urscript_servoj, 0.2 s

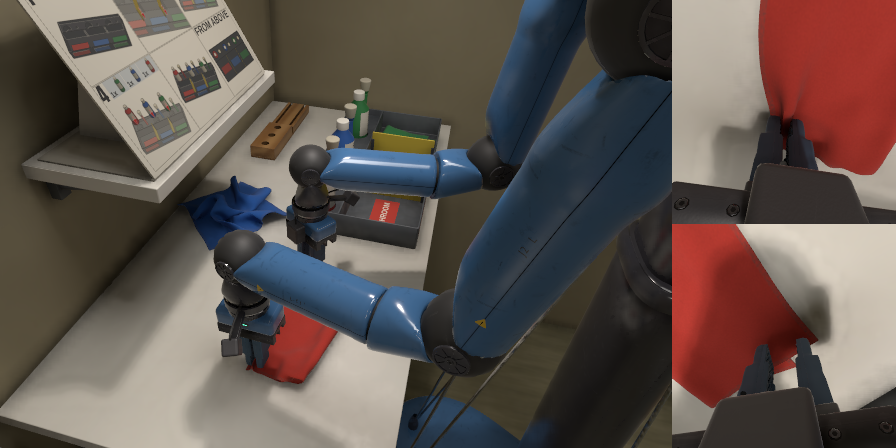R joints -16 0 95 0 -95 -39, 421 -119 34, 0 0 -100, 82 -58 0, 24. L joints -16 6 84 1 -92 -78, 449 110 16, -3 0 -100, -100 7 3, 9. Torso joints 767. Base. Camera 215 583 704, 17 -77 -62, -97 -24 3
servoj([-0.2731, -0.0029, 1.6533, 0.0032, -1.6519, -0.6801]) # right
rq_move(190) # right
servoj([-0.2719, 0.1012, 1.4742, 0.0121, -1.6076, -1.3699]) # left
rq_move(232) # left
set_torso([0.767])
set_base([0.000, 0.000, 0.0000])

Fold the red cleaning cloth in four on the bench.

servoj([-0.2744, 0.0070, 1.6400, 0.0026, -1.6481, -0.5307]) # right
rq_move(184) # right
servoj([-0.2723, 0.1010, 1.4642, 0.0098, -1.5990, -1.3693]) # left
rq_move(235) # left
set_base([0.000, 0.000, 0.0001])
